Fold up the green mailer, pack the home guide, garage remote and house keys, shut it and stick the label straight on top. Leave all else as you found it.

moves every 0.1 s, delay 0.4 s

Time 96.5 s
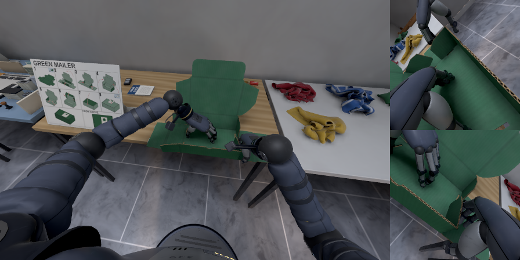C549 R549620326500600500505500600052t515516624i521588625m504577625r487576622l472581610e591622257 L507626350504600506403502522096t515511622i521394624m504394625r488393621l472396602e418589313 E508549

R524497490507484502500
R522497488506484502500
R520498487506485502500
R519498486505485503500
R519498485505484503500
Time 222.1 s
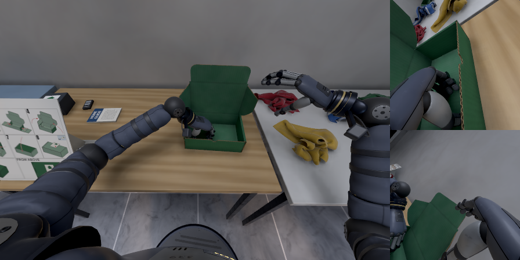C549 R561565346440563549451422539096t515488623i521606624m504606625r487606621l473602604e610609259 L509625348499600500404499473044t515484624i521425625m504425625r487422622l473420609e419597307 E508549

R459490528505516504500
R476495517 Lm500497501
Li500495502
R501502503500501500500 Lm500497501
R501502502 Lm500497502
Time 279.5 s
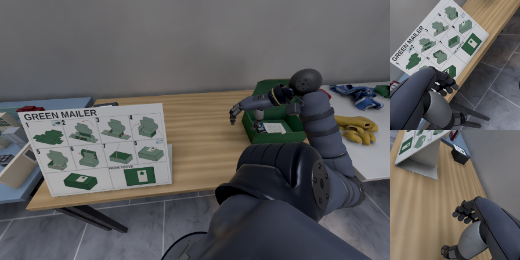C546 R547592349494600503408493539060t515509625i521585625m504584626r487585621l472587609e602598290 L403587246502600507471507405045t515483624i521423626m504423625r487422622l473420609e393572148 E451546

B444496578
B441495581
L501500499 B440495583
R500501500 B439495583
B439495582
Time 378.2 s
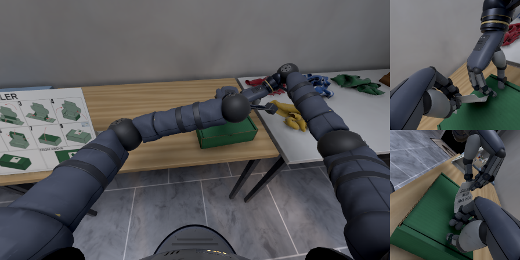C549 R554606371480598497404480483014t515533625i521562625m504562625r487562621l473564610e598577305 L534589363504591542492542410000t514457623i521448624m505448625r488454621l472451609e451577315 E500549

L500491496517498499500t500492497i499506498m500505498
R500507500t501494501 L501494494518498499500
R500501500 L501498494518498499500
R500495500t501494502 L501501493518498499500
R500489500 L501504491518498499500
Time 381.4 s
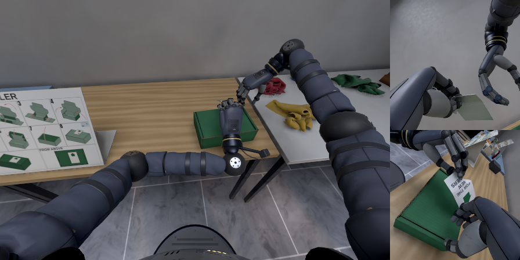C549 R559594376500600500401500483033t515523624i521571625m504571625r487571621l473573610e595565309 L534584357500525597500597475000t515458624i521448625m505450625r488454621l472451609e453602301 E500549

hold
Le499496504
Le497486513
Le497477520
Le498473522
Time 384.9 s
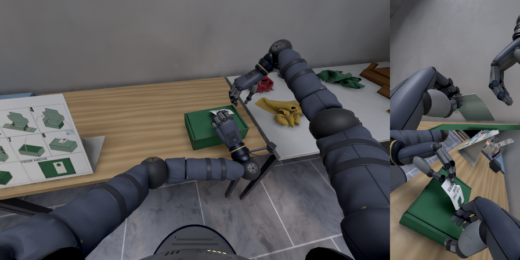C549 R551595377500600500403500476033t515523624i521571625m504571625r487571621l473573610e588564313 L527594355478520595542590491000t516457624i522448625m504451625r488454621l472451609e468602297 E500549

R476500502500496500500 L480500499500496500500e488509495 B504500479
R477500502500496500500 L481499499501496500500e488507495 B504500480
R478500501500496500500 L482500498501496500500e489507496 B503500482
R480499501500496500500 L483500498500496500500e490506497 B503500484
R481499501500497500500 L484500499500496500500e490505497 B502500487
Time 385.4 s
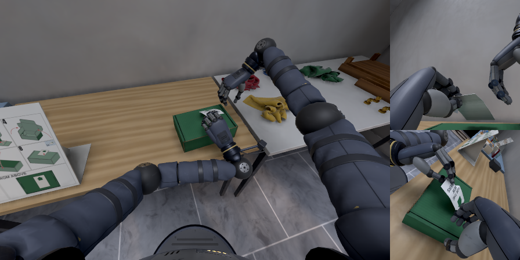C549 R539595378500600500405500468033t515523624i521571625m504571625r487571621l473573610e579563316 L517594354471520593542590494000t516457624i522448625m504451625r488454621l472451609e462607295 E500549

R482500501500497500500 L486500499500497500500 B502500490
R485500501500497500500 L488500499500497500500 B501500493
R488499501 L490500500
R491500501501498500500 L493500500500498500500
R493500501 L494500500
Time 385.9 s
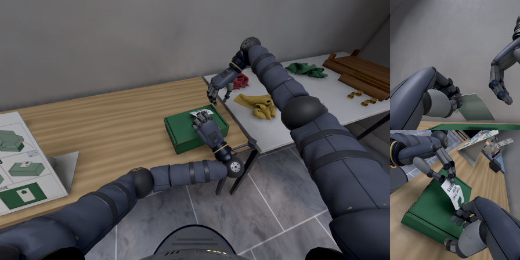C549 R527595379500600499408500462033t515523624i521571625m504571625r487571621l473573610e569560318 L507594353464520591542590497000t516457624i522448625m504451625r488454621l472451609e456611293 E500549

R495500501500499500500 L496500500
R497500500
hold
hold
L500500500
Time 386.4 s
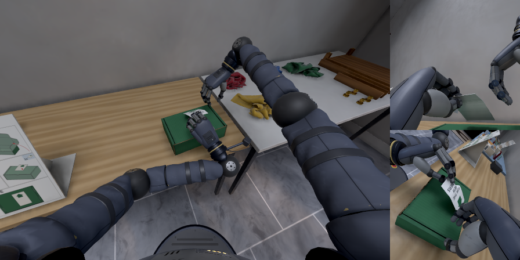C549 R521595379500600500409500458033t515523624i521571625m504571625r487571621l473573610e562558319 L502594353461520590543590498000t516457624i522448625m504451625r488454621l472451609e453611293 E500549

hold
hold
hold
R491500495 L500501501500497500500e505502497
R481500491 L499502501500494500500e510504494
R477500489 L499504501
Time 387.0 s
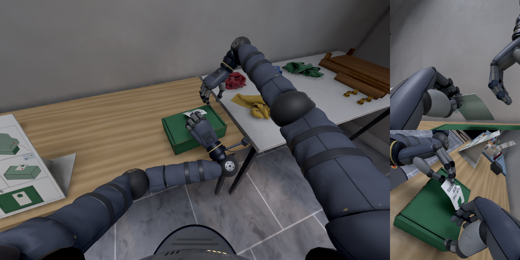C549 R521595379500600500409500458033t515523624i521571625m504571625r487571621l473573610e561557319 L501594353461520590543590498000t516457624i522448625m504451625r488454621l472451609e452611292 E500549

R477500489500499500500 L499507500
R477501489 L500507500
R477502489 L500507499
R477503489 L501507499
R478505489 L501507498
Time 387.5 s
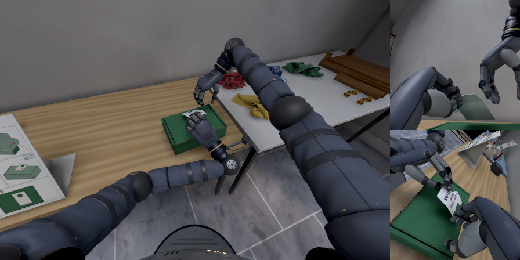C549 R513595376500600500409500458033t515523624i521571625m504571625r487571621l473573610e562561319 L501595353456520588543590501000t516457624i522448625m504451625r488454621l472451609e455613291 E500549

R478507488 L501507497
R480506489 L501506497
R488504493
R496501497 L500501500
hold
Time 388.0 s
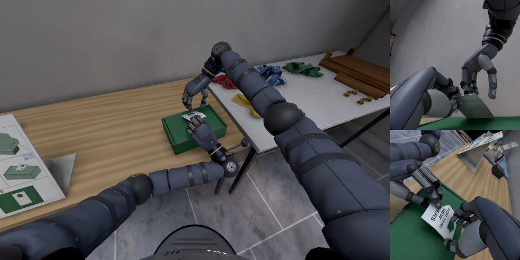C549 R501597370500600500410500457033t515523624i521571625m504571625r487571621l473573610e560565318 L501599353456520588543590501000t516457624i522448625m504451625r488454621l472451609e455614289 E500549

hold
L500500500
hold
hold
R499500501
hold
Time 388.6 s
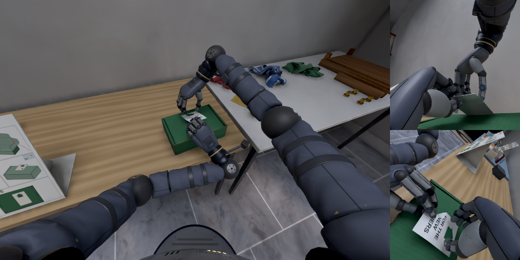C549 R497598367500600500410500457033t515523624i521571625m504571625r487571621l473573610e559568318 L501600352456520588543590501000t516457624i522448625m504451625r488454621l472451609e456614289 E500549

R499500500
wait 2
R501506498
R502512497
R502514498
R501512500 L500501501
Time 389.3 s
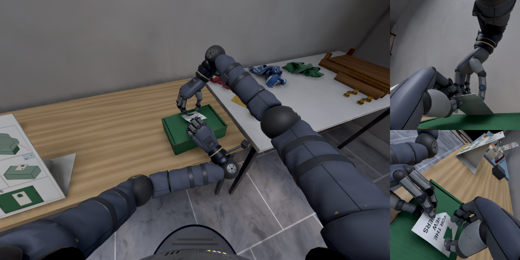C549 R496598367500600500410500457033t515523624i521571625m504571625r487571621l473573610e558568318 L501600352456520588543590501000t516457624i522448625m504451625r488454621l472451609e456614289 E500549

R500511500 L499501502
R499512500 L498501503
R500511500
R500510500
R501510499 L500500501
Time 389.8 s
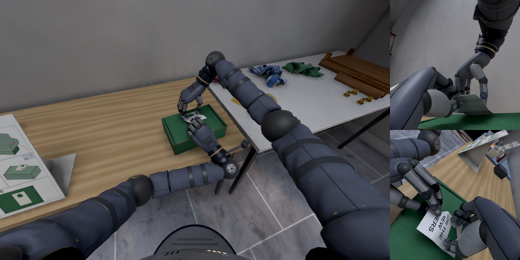C549 R497603367500600500410500457033t515523624i521571625m504571625r487571621l473573610e559571317 L501600352456520588543590501000t516457624i522448625m504451625r488454621l472451609e456614289 E500549

R501512499i501500500
R501512500m500501500 Lt503489496i498508497
Lt503488496i498509497m500503498
Lt503487495
Li499510496
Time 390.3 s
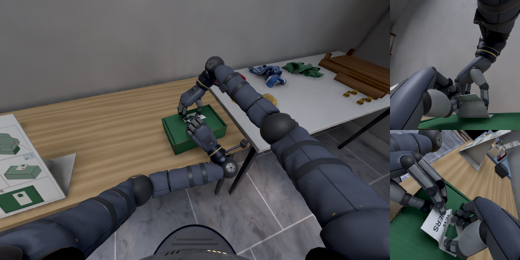C549 R497607367500600501410500457033t515522624i520571625m504570625r487571621l473573610e559573317 L501601354456520588543590501000t516457624i522448625m504452625r488454621l472451609e456614289 E500549

Lt503486495
Ri502501501m500502501
Rt500501500i501501501m500501501 Lt502489496i500508497m500502499
Rt500506499i501498500m500499500 L499497501t501497499i500503499m500501500
Rt500510498i500496499m500498500 L499495501t500501500i500499500m500499500r500499500l500499500
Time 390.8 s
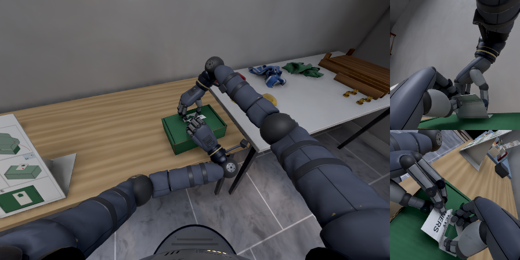C549 R497607367500600501410500457033t515522624i520571625m504570625r487571621l473573610e559573317 L501601354456520588543590501000t516457624i521448625m504452624r488454621l472451609e456614289 E500549

Rt500509499 L499496501t500502500i499498500m500498500r500497500l500497500
Rt500508499i500497500m500499500 Lt500503500i500496500m500496500r500496500l500496500
Rt500504500 Lt500504500i500496500m500495500r500495500l500495500
Rt500502500 Lt499510500i500491500m500488501r500486501l500486500
Rt500500501i501499500m500501500 L501501499t499511499i500493500m500489501l500488500
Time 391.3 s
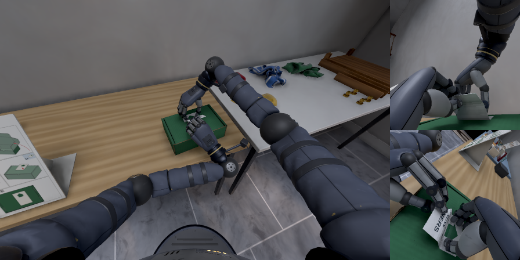C549 R497607367500600501410500457032t516523624i521570625m504570625r487571621l473573610e559573317 L501600354456520588543590501000t516459624i521447625m504453624r488454621l472451609e455614290 E500549

Rt500499500 L503501497t499511499l500492500
Rt500498500i501500500 L504501496t500508499m500496500r500496500l500497500
L503500497e503503495
Rt500498501m500501501 L502500499t501503501m500499500
Ri500501501 Lt502500501
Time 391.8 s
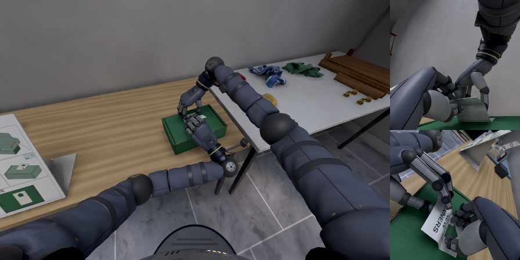C549 R497607367499600500410500457027t515527624i520569625m504569625r487571621l473573610e559573317 L501599353456520588543590501012t515467624i521439625m504441625r488441621l472438609e455614290 E500549

Lt503497501
L501501501t503496500
Lt503496500
Lt503496500
Rt500497500 Lt503496500
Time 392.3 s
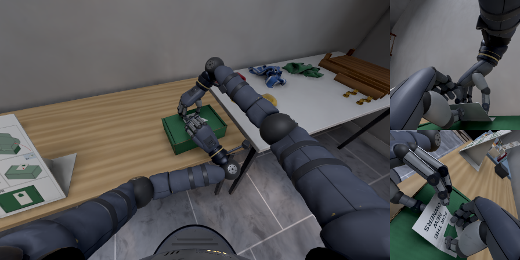C549 R497607367500600500410500457028t515526624i521569625m504569624r487571621l473573610e559573317 L502599351456520588543591501023t513476624i521437625m504437625r488437621l472435609e456615288 E500549

L501501499t503496500
L502501498t503496500
Rt500497501 L502502497t500498500
L502502498t498500500
L502502498
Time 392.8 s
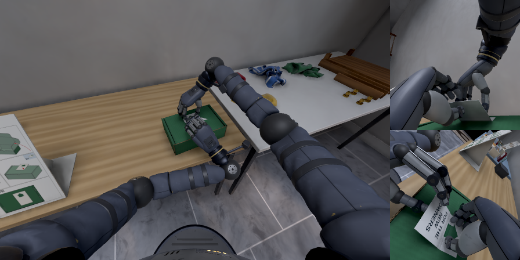C549 R497607367499600500410500457027t515527624i521569625m504569625r487571621l473573610e559573317 L502599351456520588543591501020t515472625i521437625m504437625r488437621l472435609e456615288 E500549

L502502498e503504495
L502502497
L502501497
L502501498
L502502498
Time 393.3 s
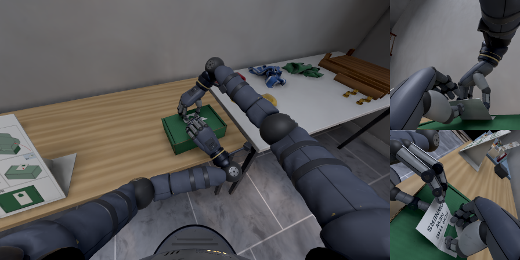C548 R496607367499600500410499457028t515526624i521569625m504569625r487571621l473573610e559573317 L503599350456520588543590501017t515469624i521437625m504437625r488437621l472435609e457616287 E500549

L502502498
L502501498e503503495
L502501497
L502502498
L501502499
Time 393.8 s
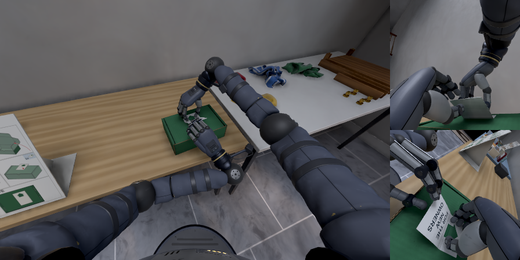C548 R496607367499600500410499457028t515526624i521569625m504569625r487571621l473573610e559573317 L504600347456520588543590501017t515469624i521437625m504437625r488437621l472435609e458617286 E500549

hold
hold
hold
hold
hold
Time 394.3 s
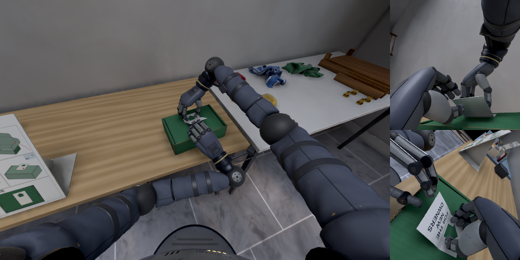C548 R496607367499600500410500457028t515526624i521569625m504569625r487571621l473573610e559573317 L505600346456520588543590501017t515469624i521437625m504437625r488437621l472435609e459618284 E500549

L500501502
L500502503
hold
L500501503
L500501502
hold
L501500501t500503500i500497500m500497500r500496500l500496500
R502506500 L505490496497501501500t500512500i500488500m500488500r500489500l500489500
R503500500 L508479490493503502500t500514500i500486500m500486500r500486500l500488500
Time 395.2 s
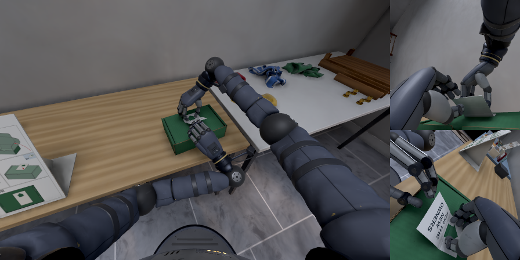C548 R496607367499600500410500457028t515526624i521569625m504569625r487571621l473573610e559573317 L505600346456520588543590501017t515469624i521437625m504437625r488437621l472435609e459618284 E500549

R503495499 L504478488489505503500l501489500
R502489498 L495483490487506503500
R502487494t500499500i500501500m500501500e509495501 L489488492485506504500e483499505
R503490491t500499500 L487490493485506504500e483498506
R506498489 L488490494485506504500e487503499
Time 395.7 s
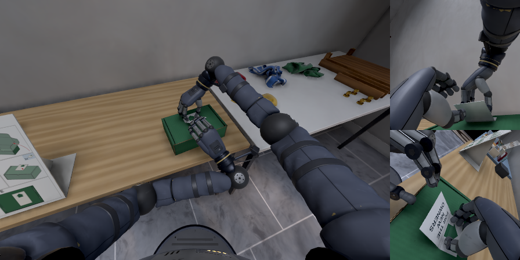C549 R497607366500600500410500457030t515524624i521570626m504570625r487571621l473573610e559573316 L507595343458525587541591493040t515480625i521426625m504425625r488425621l472424610e459618283 E500549

R506505489 L489490495485506504500e492509489
R504510492 L488490494485506503500e497511484
R501513497 L485489494485506503500e499510484
R500514500 L482487494486507502500e499506490
R499513500 L480484493486507500500e498502498
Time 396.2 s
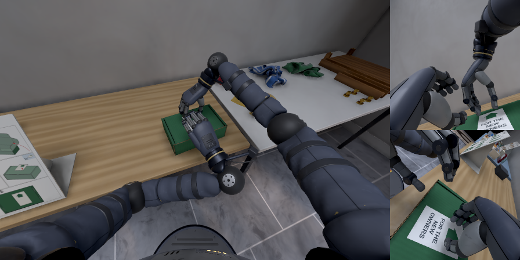C549 R499603362500600500410500457033t515523624i521571626m504571625r487571621l473573610e564573316 L502589338466546582532587464046t515483624i521423625m504423625r488422621l473420610e452618284 E500549

R500510500 L477481492486507498500e499498504
L475480492487507497500
R500506501 L482486496491505498500
R501501500 L493495499
R501497500m500501501
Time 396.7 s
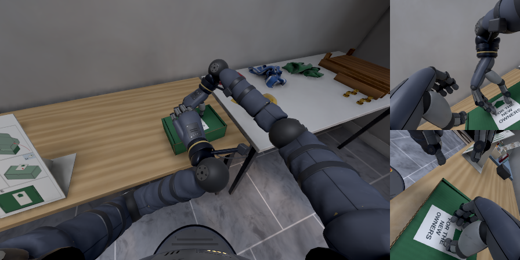C549 R499607362500600500410500457033t515522624i521570625m504571625r487571621l473573610e567576316 L493582335474566570524575438046t515483624i521423625m504423625r488422621l473420610e451622279 E500549

R501492499i501502500
R503490492i500501500
R507492483
R510498479i500499500
R510503480
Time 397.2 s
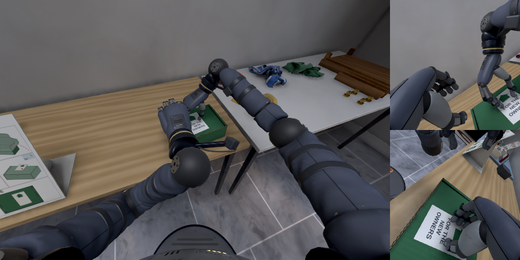C549 R500606361500600500410500457033t515523624i521571626m504571625r487571621l473573610e567576315 L487578332480574564522567429046t515483624i521423625m504423625r488422621l473420610e451621281 E500549

R506508487
R502511496
R500512500
R500512500
R500510500
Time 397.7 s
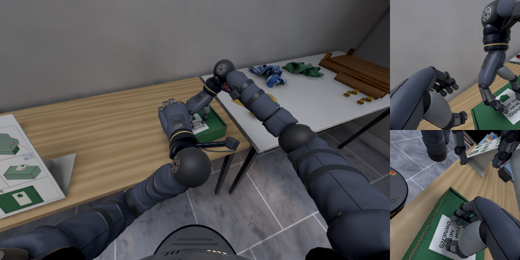C549 R504605352500600500410500457033t515523624i521571625m504572626r487571621l473573610e574580313 L487578332480574564522567429046t515483624i521423625m504423625r488422621l473420610e451621281 E500549

R501509501
R501504501
R501497501i500501500
R501490501
R501483501t500497500i500504500m500504500r500504500l500504500
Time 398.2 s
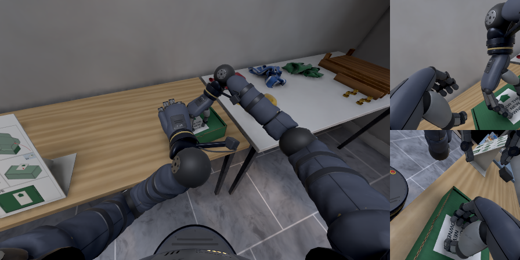C548 R504608353500600501410500457033t515522624i521570625m504570625r487571621l473573610e575582312 L487578332480574564522567429046t515483624i521423625m504423625r488422621l473420610e451621281 E500549

R512476503500502501500t500494500i500506500m500506500r500507500l500507500
R525472508499505502500
R534470511499507502500
R536471512499508502500
R538475513499510503500e525487495
